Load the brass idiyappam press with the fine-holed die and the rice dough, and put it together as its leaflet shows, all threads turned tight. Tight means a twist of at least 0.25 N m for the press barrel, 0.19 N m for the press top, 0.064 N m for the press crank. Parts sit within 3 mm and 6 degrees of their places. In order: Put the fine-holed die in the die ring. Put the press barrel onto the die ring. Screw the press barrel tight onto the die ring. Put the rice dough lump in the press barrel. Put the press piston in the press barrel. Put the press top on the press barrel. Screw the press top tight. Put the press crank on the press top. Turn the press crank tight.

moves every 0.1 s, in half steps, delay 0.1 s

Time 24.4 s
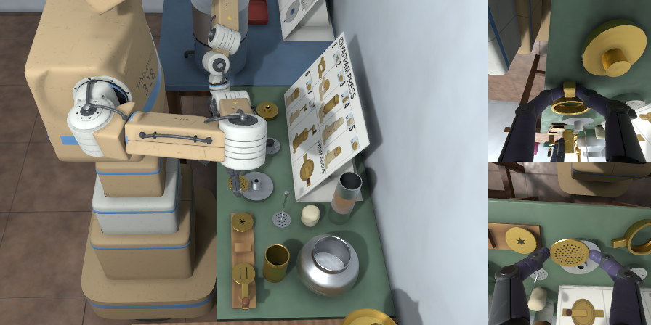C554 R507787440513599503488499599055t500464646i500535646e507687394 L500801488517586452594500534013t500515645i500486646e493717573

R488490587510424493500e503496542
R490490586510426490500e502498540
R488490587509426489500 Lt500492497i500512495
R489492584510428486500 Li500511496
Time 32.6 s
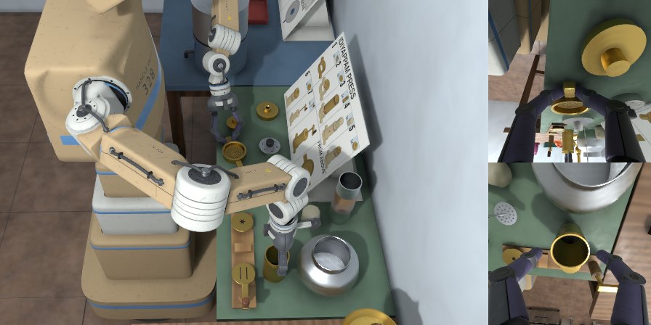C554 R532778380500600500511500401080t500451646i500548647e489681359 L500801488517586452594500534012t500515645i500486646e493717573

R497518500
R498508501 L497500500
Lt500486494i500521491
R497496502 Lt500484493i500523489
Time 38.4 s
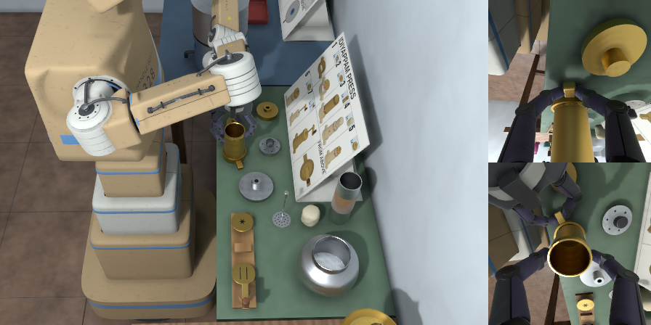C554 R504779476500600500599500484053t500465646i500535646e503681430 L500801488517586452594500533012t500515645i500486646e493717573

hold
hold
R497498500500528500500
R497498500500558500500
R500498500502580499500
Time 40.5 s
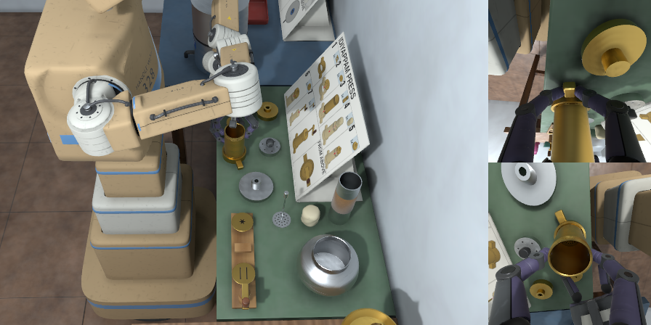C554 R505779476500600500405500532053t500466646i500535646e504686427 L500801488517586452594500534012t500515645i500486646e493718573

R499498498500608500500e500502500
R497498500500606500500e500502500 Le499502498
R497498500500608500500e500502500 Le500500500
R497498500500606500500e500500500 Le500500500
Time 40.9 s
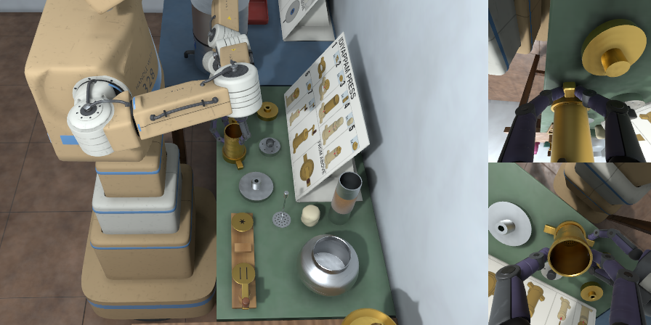C554 R504779476500600500459500591053t500465646i500535646e504687428 L500801488517586452594500534012t500515645i500486646e493717573

R497498500500606500500e500502500 Le500500500
R497498500500606500500e502498499
R497498500502608499500e500502500 Le500502500
R498498501502604499500
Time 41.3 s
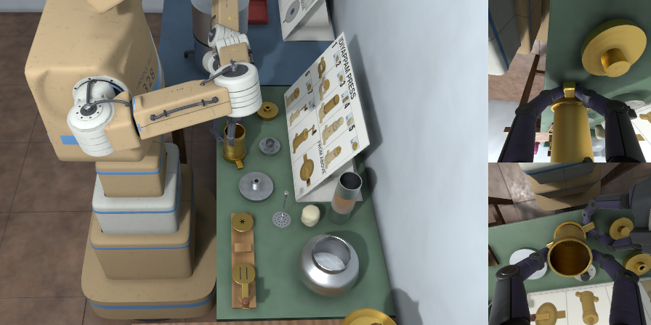C554 R504779476500600500537500593053t500465646i500535646e504687428 L500801488517586452594500533012t500515645i500486646e493718573

R500498500501600502500e502512496
R499498498501562502500
hold
hold
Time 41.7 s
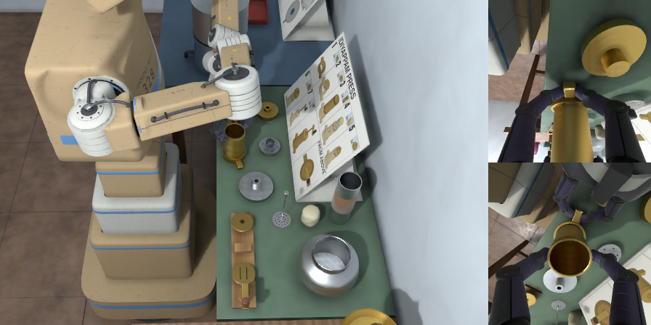C554 R504779476499600500582500558053t500465646i500535646e505688427 L500801488517586452594500534012t500515645i500486646e493718573

hold
R497500500499498498500t500509498i500485497
R497500500499496498500t500499500i500499500
R499498498500492500500t500498500i500502500
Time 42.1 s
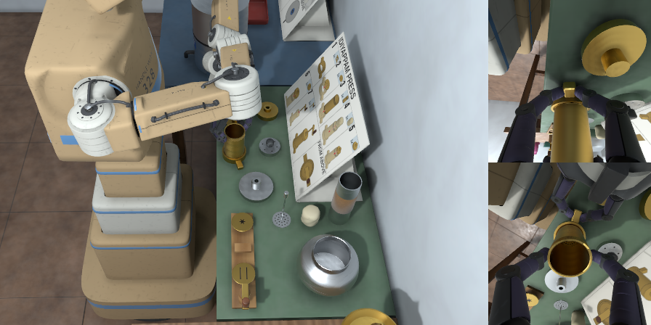C554 R504779476500600500581500558055t500464646i500535646e504688428 L500801488517586452594500533012t500515645i500486646e493718573

R498498497500486500500t500496500i500504500
R498498497500468500500t500493500i500507500
R498498497500446500500i500508500
R498498497500422500500t500496500i500504500e496480505
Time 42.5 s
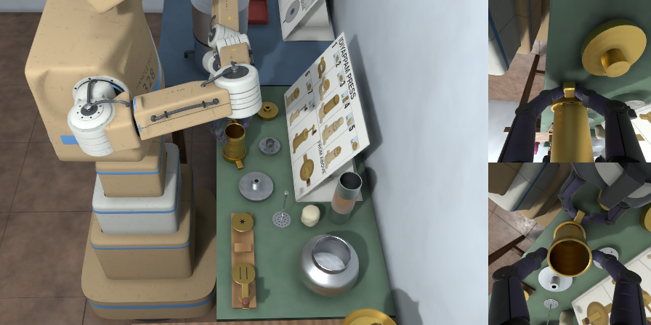C554 R504779476500600500569500572065t500459646i500540646e504688428 L500801488517586452594500533012t500515645i500486646e493718573

R498498497500408500500t500499500
R498496497501404502500
R498496497501400502500
R499498496500400500500e493474507
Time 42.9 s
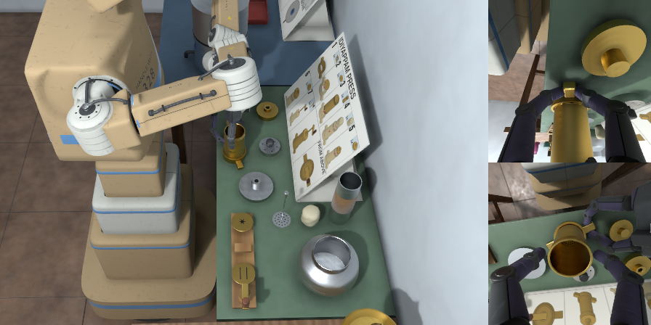C554 R504779475499600500506500600070t500456646i500543646e504683429 L500801488517586452594500533012t500515645i500486646e493718573

R499498498502400499500
R499496498502400499500
R499496498500400500500
R499498498500398500500
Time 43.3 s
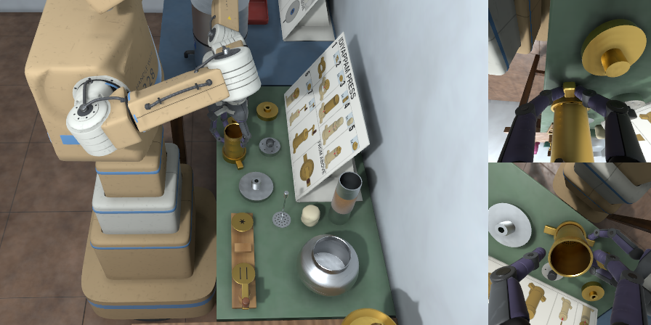C554 R505779475500600500428500570070t500456646i500543646e502677431 L500801488517586452594500533012t500515645i500486646e493718573

R499498498500398500500e498496504
R499498498500400500500e503508498
R499498498500398500500e503508498
R499498498502402499500
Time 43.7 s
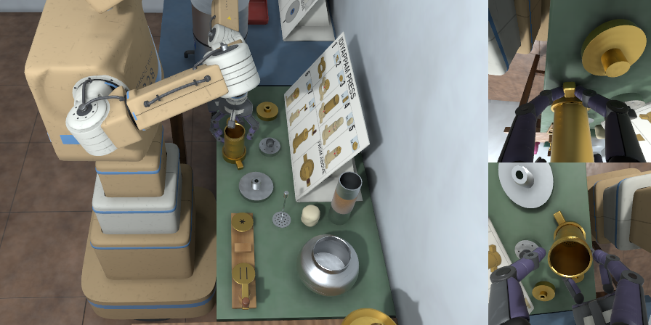C554 R505779475499600500400499508070t500456646i500543646e502677431 L500801488517586452594500534012t500515645i500486646e493718573

R500498500502402499500e502502496
R499496498500398500500
R499498498500400500500e500504503
R497498500500400500500
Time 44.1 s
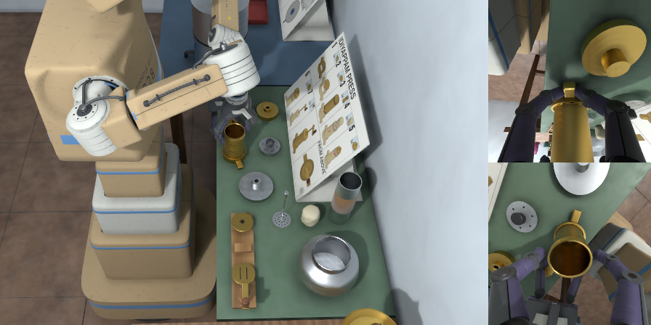C554 R505779476499600500422500437070t500456646i500543646e501676432 L500801488517586452594500533012t500515645i500486646e493718573

R497498500502398499500e502506499
R497496500502400499500e504506495
R498498497500400500500e500500500
R499498498500398500500e500500500
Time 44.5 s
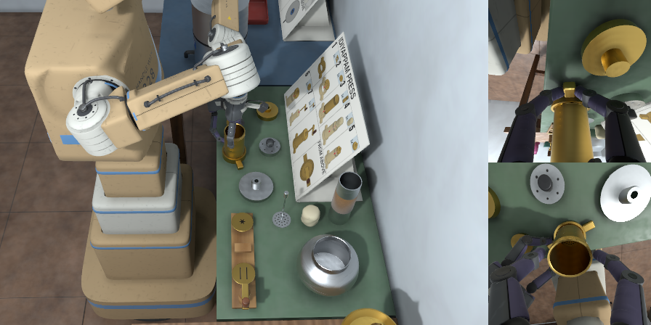C554 R505779476499600500489500401070t500456646i500543646e501677431 L500801488517586452594500533012t500515645i500486646e493718573

R497498500500406500500
R496498498500444500500
hold
hold
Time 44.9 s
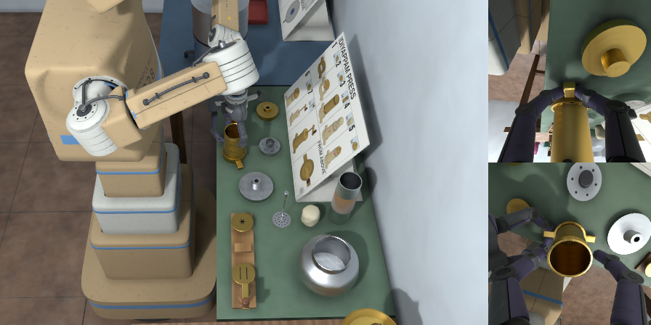C554 R505779476499600500542500409070t500456646i500543646e501676432 L500801488517586452594500534012t500515645i500486646e493718573

R499496498502500499500
hold
hold
R499498498500504500500t500506500i500494500
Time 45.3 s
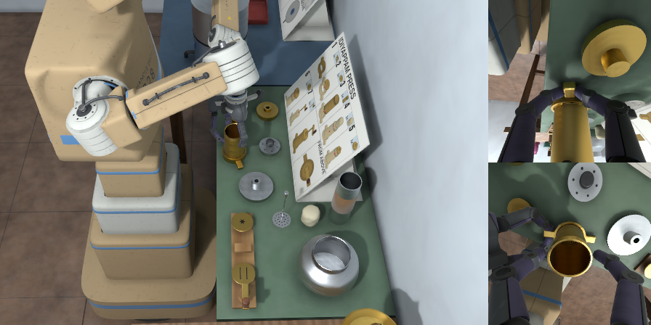C554 R505779476500600500543500410070t500456646i500543646e501675432 L500801488517586452594500534012t500515645i500486646e493718573

R499498498500506500500t500502500i500498500
R498498497500506500500t500506500i500491500
R498498497500512500500t500505500i500495500
R497498500500532500500i500495500
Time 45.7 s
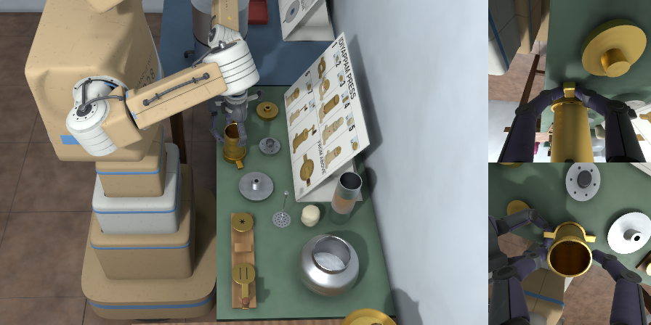C554 R505779476500600500537500407058t500462646i500537647e501676432 L500801488517586452594500534012t500515645i500486646e493718573

R497498500500556500500t500501500i500500501
R499498498500582500500t500504499i500492499
R499498498500602500500t500509498i500483497
R498498497500606500500t500513497i500477494
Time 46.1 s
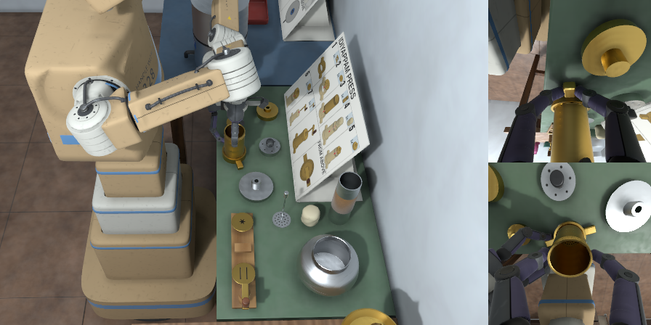C554 R505779476499600500480500402055t500464646i500536647e503680430 L500801488517586452594500534012t500515645i500486646e493718573

R499498498500610500500i500479495
R497498500499606498500t500514498i500478495
R497496500499608498500
R499496498500608500500e504514495
